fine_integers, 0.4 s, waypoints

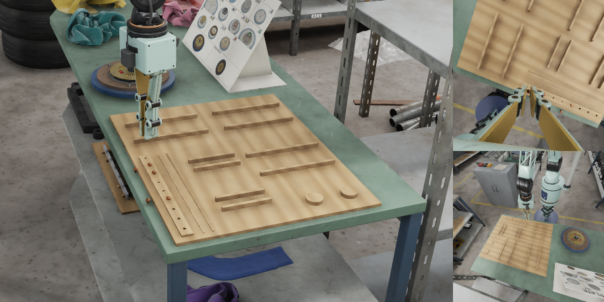R 608 279 101, 1 -2 -100, 81 -58 2, 9. Base. Camera 1234 -1117 919, -26 83 -50, 95 32 4
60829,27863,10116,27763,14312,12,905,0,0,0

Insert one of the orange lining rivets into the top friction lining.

54303,42258,10627,26995,16151,10,28,-7,0,-1
